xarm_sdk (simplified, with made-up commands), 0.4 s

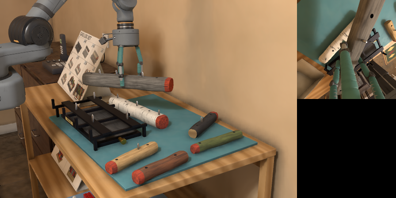R 567 98 153, -9 -17 -98, 16 -98 15, 76. Base. Camera -41 -1165 562, 46 83 -32, 87 -49 -2
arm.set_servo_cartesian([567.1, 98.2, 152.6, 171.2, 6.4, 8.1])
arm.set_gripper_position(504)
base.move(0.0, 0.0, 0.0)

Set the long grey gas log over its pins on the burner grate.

arm.set_servo_cartesian([514.7, 86.1, 148.9, 171.5, 6.7, -20.4])
arm.set_gripper_position(444)
base.move(0.0, -0.1, 0.0)
